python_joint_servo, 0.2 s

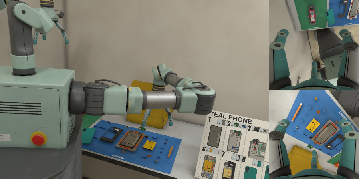R joints 79 90 -75 118 -125 119 93, 316 -476 162, -6 3 -100, 27 96 1, 142, tips 0 -80 147, 69 40 147, -69 40 147. L joints 135 11 -99 65 -101 137 -85, 466 46 494, 0 0 -100, 0 -100 0, 142, tips 0 82 147, 71 -41 147, -71 -41 147. Torso joints 354. Base. Camera -669 -278 666, 94 -9 -33, -7 -100 7
right.servo_j([1.385, 1.578, -1.303, 2.056, -2.180, 2.075, 1.630])
right.gripper.move(0.142)
right.move_thumb(0.000, -0.080, 0.147)
right.move_index(0.069, 0.040, 0.147)
right.move_middle(-0.069, 0.040, 0.147)
left.servo_j([2.351, 0.184, -1.733, 1.135, -1.771, 2.399, -1.479])
left.gripper.move(0.142)
left.move_thumb(0.000, 0.082, 0.147)
left.move_index(0.071, -0.041, 0.147)
left.move_middle(-0.071, -0.041, 0.147)
torso.move(0.354)
base.move(0.000, 0.000, 0.000)

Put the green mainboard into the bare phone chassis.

right.servo_j([1.313, 1.374, -1.359, 1.847, -2.265, 2.009, 1.653])
right.move_index(0.069, 0.040, 0.146)
right.move_middle(-0.069, 0.040, 0.146)
left.servo_j([2.352, 0.185, -1.733, 1.136, -1.770, 2.399, -1.479])
